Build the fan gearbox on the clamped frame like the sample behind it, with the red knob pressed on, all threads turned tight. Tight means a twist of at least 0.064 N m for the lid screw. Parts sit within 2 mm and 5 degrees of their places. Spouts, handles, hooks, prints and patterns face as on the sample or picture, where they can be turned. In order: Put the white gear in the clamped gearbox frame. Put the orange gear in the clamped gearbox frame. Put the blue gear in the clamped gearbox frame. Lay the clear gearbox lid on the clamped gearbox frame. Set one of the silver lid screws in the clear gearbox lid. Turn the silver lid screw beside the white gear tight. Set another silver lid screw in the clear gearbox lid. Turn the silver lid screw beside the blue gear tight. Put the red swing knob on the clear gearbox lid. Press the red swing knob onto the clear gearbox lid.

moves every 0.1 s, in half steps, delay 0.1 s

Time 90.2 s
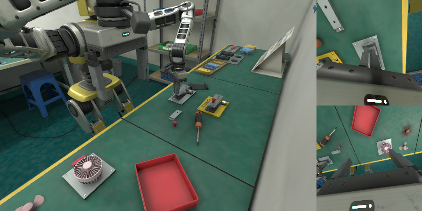C534 R483545336500600500439500421110e415513333 L525609441500600500481500598007e540522504

L500500500500610500500e500498500
L500500500498610499500
L500500500500610500500
L500500500500610500500e500500500
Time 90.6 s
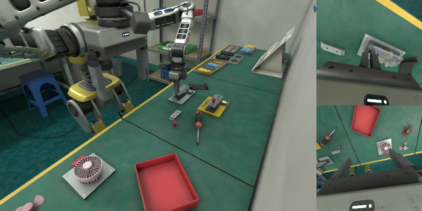C534 R483545336500600500439500421110e415513333 L525609441500600500568500573007e541523504

L500500500500610500500
L500500500500610500500
L500500500500610500500e500498500
L500500500500610500500
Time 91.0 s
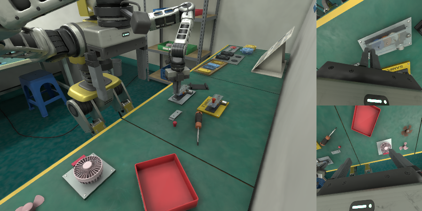C534 R483545336500600500439500421110e415513333 L525609441500600500600500499007e540523504

L500500500500610500500
L500500500500610500500e500502500
L500500500500610500500
L500500500500610500500e499496497
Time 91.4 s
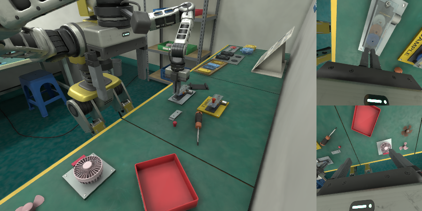C534 R483545336500600500439500421110e415513333 L525609441500600500574500433007e541523504

L500500500500610500500
L500500500500610500500
L500500500500610500500
L500500500500612500500e499500497
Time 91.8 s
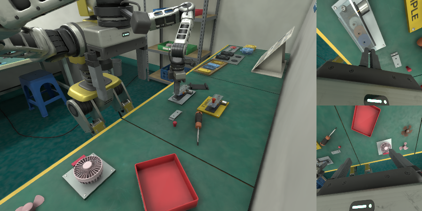C534 R483545336500600500439500421110e415513333 L525609441500600500501500400007e541523504

L500500500500612500500
L500500500500610500500
L500500500500610500500e499498497
L500500500500610500500
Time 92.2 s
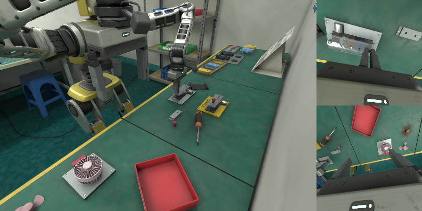C534 R483545336500600500439500421110e415513333 L525609441500600499420500440007e541523504

L500500500500610500500
L500500500501604498500
L500500500501580498500e499494497
L500500500500548500510
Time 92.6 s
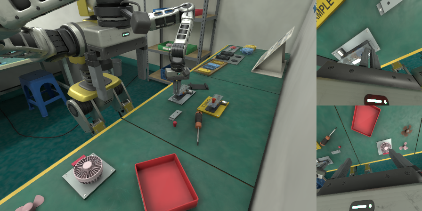C534 R483545336500600500439500421110e415513333 L525609441500600500400500503008e541523504

L500500500500500500506
L500502500500454500500
L500502500500420500500
L500500500500398500500e500498500
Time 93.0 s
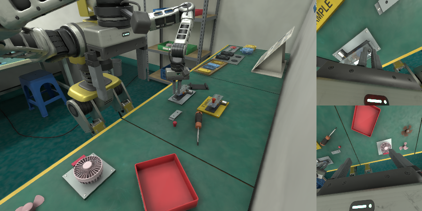C534 R483545336500600500439500421110e415514333 L525609440500600500404500473013e541524504

L500500500500390500500
L500500500500388500500
L500500500500388500500e500494500
L502500501500388500500
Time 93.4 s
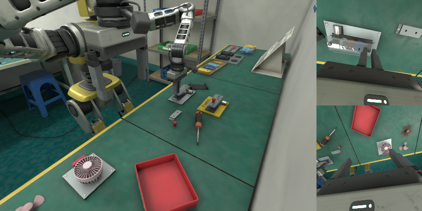C534 R483545336500600500439500421110e415513333 L525609441500600500455500411013e541523504

L500500500500388500500
L500500500499388502500e500500500
L500500500499388502500
L500500500500388500500
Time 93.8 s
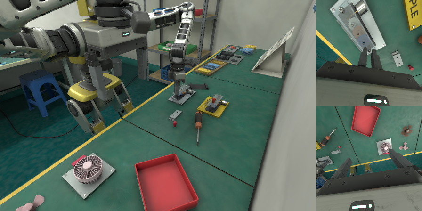C534 R483545336500600500439500421110e415513333 L525609441500600500537500407013e541523504

L500500500500388500500e500500500
L500500500500388500500
L500500500500388500500
L500500500500388500500e499498497
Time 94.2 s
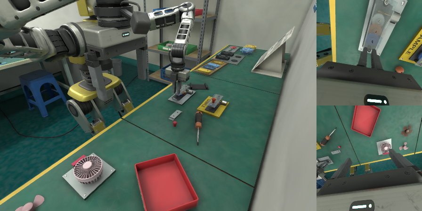C534 R483545336500600500439500421110e415513333 L525609441500600500594500466013e541524504

L500500500500388500500
L500500500500388500500
L500500500500388500500e499496497
L499500502500388500500
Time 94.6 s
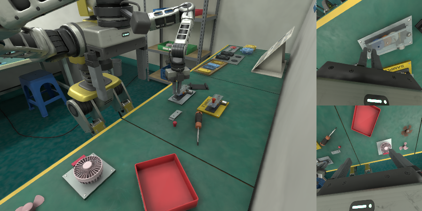C534 R483545336500600500439500421110e415513333 L525609441500600500588500548013e541523504

L500500500500388500500
L500500500500388500500
L500500500500388500500e499496497
L500500500500388500500
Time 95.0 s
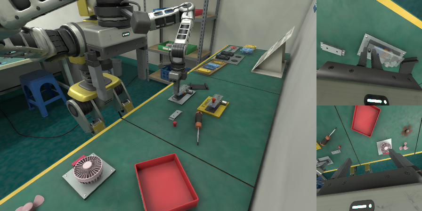C534 R483545336500600500439500421110e415513333 L525609441500600500523500597013e541523504

L500500500500388500500
L500500500500388500500e499498497
L500500500500388500500
L500500500500394500500
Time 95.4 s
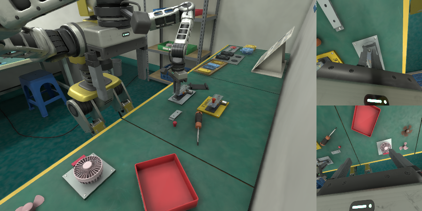C534 R483545336500600500439500421110e415513333 L525609441500600500434500576013e540523504

L500500500500418500500
L500500500500448500500
L500500500500476500500
Le499494497
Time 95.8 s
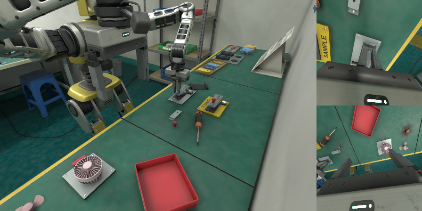C534 R483545336500600500439500421110e415513333 L525609441500600500413500550013e541523504

hold
L500500500500500500500
hold
L500500500500504500487
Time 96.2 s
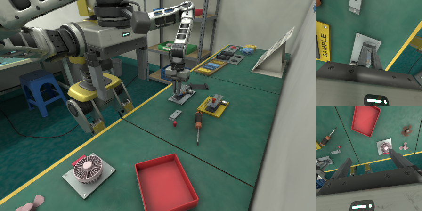C534 R483545336500600500439500421110e415513333 L525609441500600500413500550013e540522504

L500500500500526500500
L500500500500552500500
L500500500500580500500
L500500500500602500500e499498497
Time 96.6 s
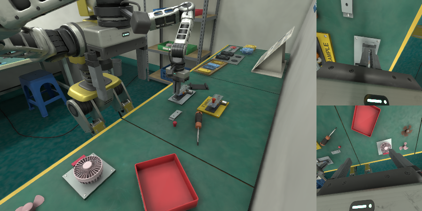C534 R483545336500600500439500421110e415513333 L525609441500600500445500584007e541523504

L500500500500610500500
L500500500500612500500
L500500500500612500500e499500497
L500500500500612500500
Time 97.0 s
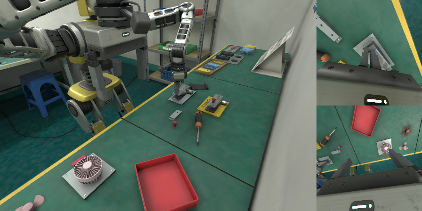C534 R483545336500600500439500421110e415513333 L525609441500600500515500599007e541523504

L500500500500612500500
L500500500500612500500e500500500
L500500500500612500500
L500500500500612500500
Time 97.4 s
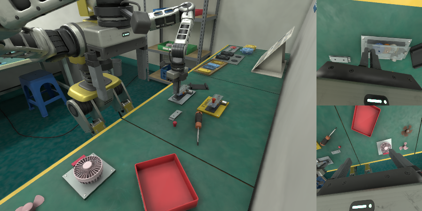C534 R483545336500600500439500421110e415513333 L525609441500600500584500554007e541523504

L500500500500612500500e500498500
L500500500500612500500
L500500500500612500500
L500500500500612500500e500498500
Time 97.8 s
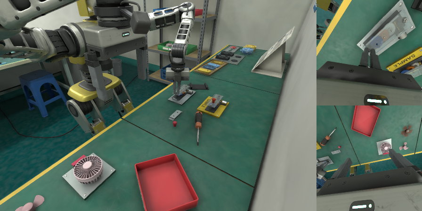C534 R483545336500600500439500421110e415513333 L525609441500600500596500473007e541523504

L502500501500612500500
L502500501500612500500
L502500501500612500500e500498500
L502500501500612500500
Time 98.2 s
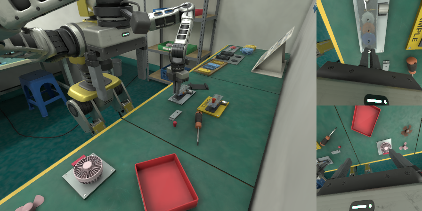C534 R483545336500600500439500421110e415513333 L525609441500600500544500410007e541523504

L502500501500612500500
L502500501500612500500e499498497
L502500501500612500500
L500500500500612500500
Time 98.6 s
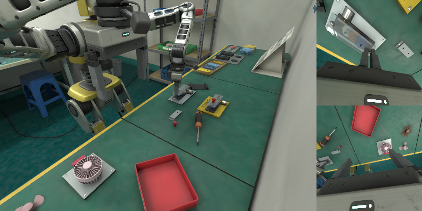C534 R483545336500600500439500421110e415513333 L525609441500600500462500408007e541523504

L500500500498612499500e499498502
L500500500498612499500
L500500500500612500500
L500500500500608500500
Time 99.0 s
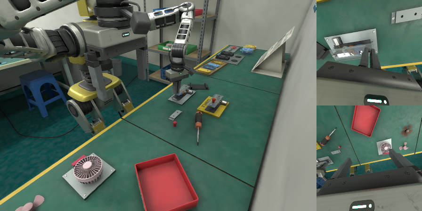C534 R483545336500600500439500421110e415513333 L525609441500600500406500467007e541524504

L500500500500582500500e499496497
L500500500500548500510
L500500500500500500506
L500500500500456500500
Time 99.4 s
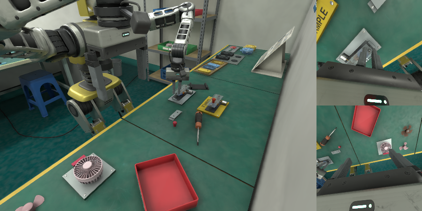C534 R483545336500600500439500421110e415513333 L525609441500600500400500497013e541523504

L500500500500420500500
L500500500500398500500e499498497
L500500500500390500500
L500500500500388500500
